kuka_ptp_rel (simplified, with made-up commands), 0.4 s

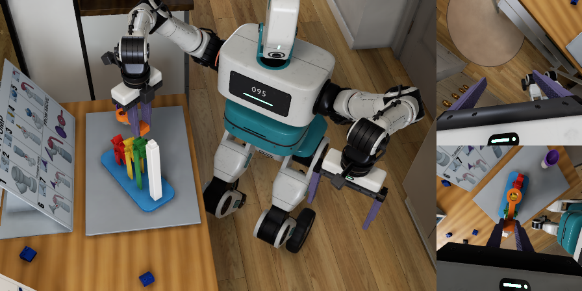R joints 141 17 -122 55 136 -108 132, 495 -179 293, -1 0 -100, -98 18 0, 29. L joints -32 146 46 55 130 -112 10, 473 372 305, 0 0 -100, 0 -100 0, 128. Torso joints 195. Base. Camera 1254 446 1352, -58 -30 -76, -50 86 4

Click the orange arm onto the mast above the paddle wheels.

R: PTP_REL {A1 -1.98, A2 -7.34, A3 -0.81, A4 -8.03, A5 2.18, A6 -0.71, A7 7.70}
R: GRIP(0.0)
L: PTP_REL {A1 -0.01, A2 0.13, A3 0.03, A4 -0.28, A5 0.02, A6 -0.16, A7 -0.11}
SET_torso({t1 -1.0})
